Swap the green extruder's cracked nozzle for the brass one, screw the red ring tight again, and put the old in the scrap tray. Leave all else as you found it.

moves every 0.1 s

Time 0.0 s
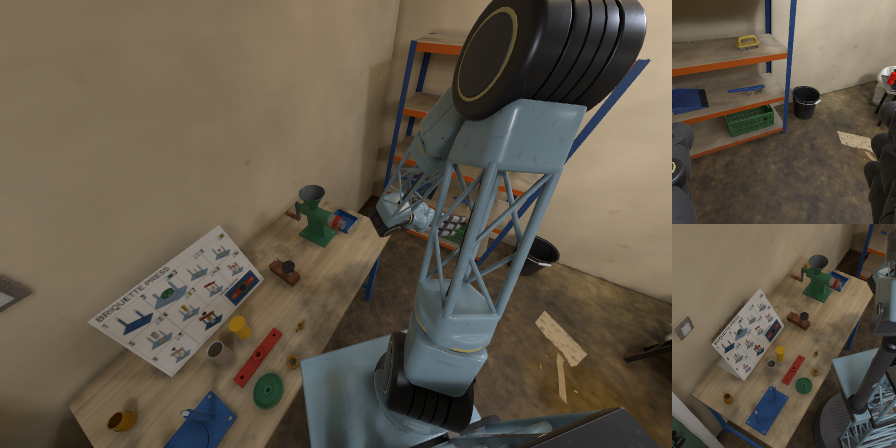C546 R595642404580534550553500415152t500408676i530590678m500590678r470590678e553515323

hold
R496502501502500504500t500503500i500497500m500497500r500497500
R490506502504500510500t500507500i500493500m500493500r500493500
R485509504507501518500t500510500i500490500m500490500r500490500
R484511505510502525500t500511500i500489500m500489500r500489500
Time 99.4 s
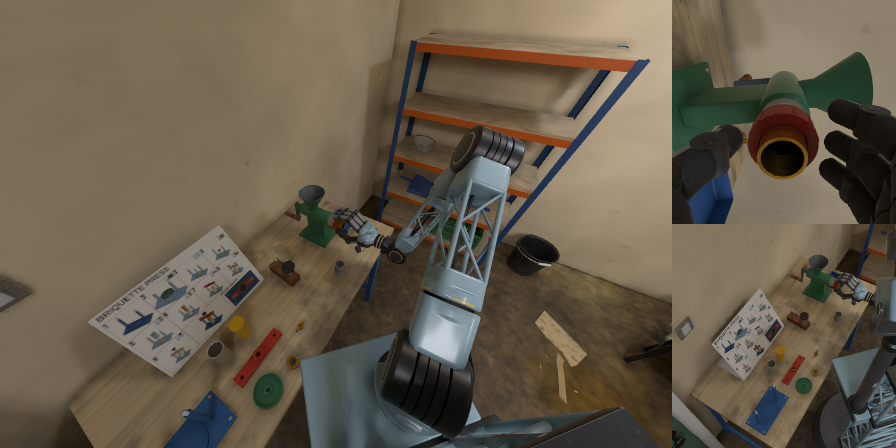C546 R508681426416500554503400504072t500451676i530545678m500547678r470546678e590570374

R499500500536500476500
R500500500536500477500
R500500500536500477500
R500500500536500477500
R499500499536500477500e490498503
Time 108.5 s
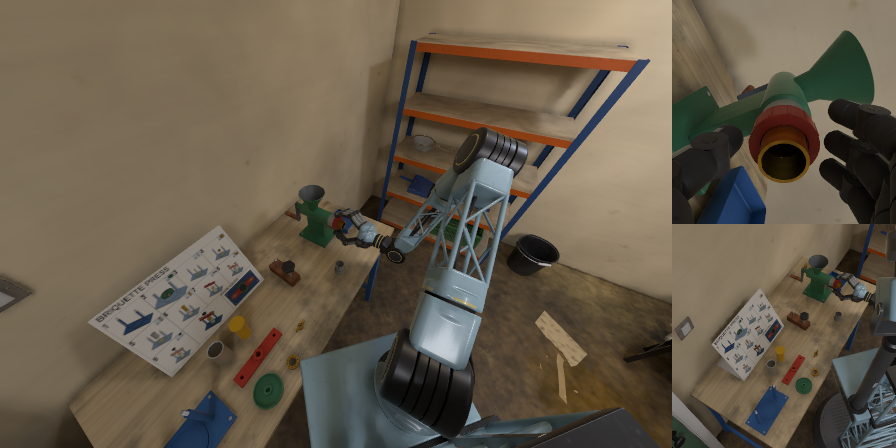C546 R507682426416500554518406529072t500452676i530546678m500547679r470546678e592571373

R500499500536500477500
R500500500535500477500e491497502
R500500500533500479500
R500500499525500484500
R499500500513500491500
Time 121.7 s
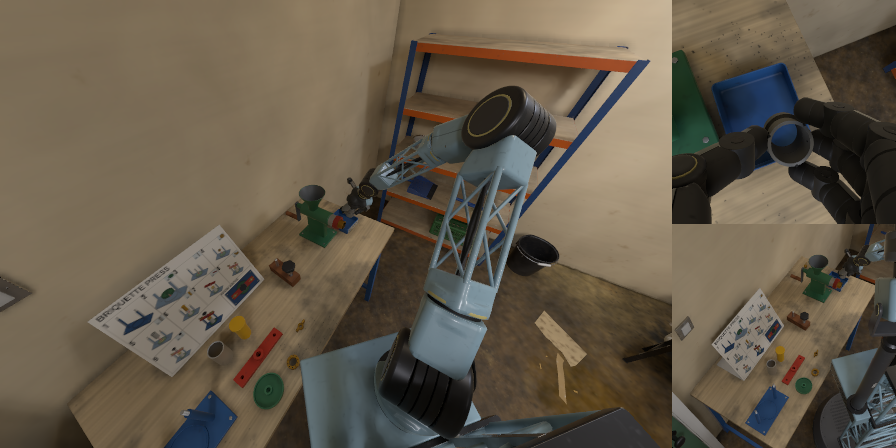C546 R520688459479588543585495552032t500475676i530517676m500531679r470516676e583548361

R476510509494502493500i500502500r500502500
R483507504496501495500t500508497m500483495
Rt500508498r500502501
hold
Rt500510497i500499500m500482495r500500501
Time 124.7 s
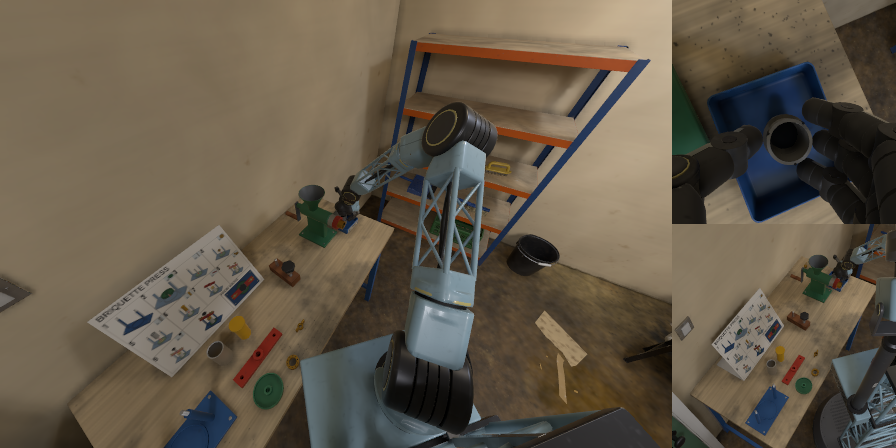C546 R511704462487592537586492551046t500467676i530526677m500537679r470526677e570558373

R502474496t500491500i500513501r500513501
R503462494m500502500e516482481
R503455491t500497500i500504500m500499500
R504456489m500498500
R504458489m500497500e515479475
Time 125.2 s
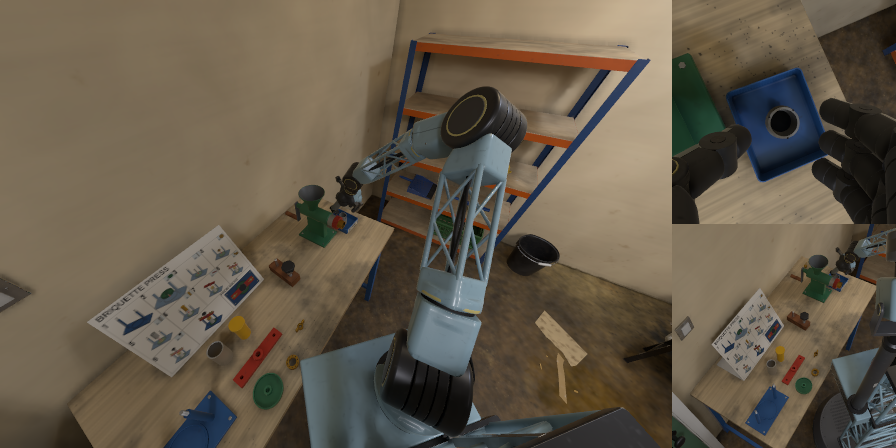C546 R512685458487592538586492551059t500459676i530539678m500541678r470539678e575548363

R504462488
R505469490
R502476492
R501488496
R500496499
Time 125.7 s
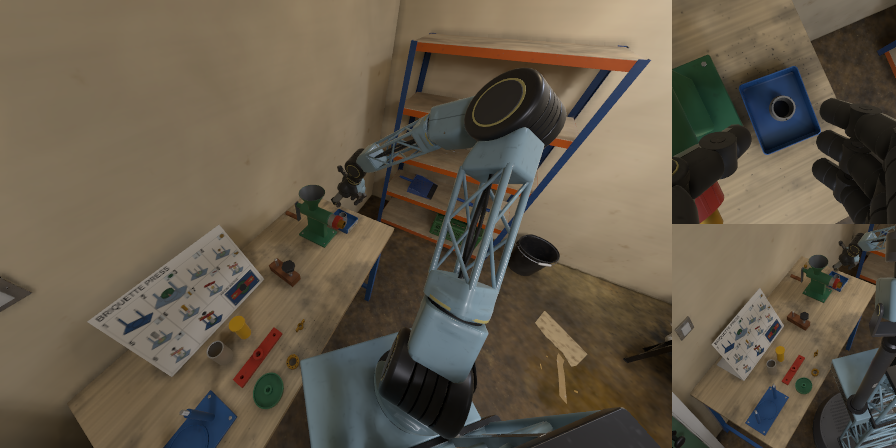C546 R514670454487592538586492551057t500459676i530539678m500539678r470539678e579540354

hold
hold
hold
hold
hold
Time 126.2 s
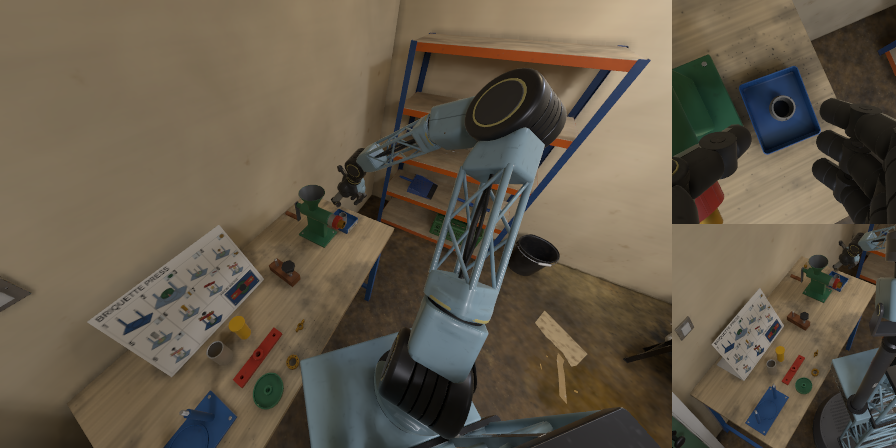C546 R514671454487592537586492551057t500459676i530539678m500539678r470539678e579540353

hold
hold
hold
hold
hold
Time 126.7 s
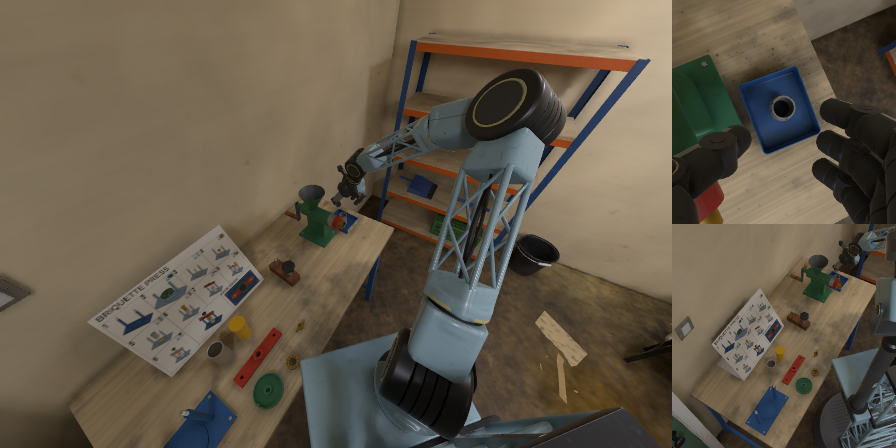C546 R514671454487592537586492551057t500459676i530539678m500539678r470539678e579540354

done
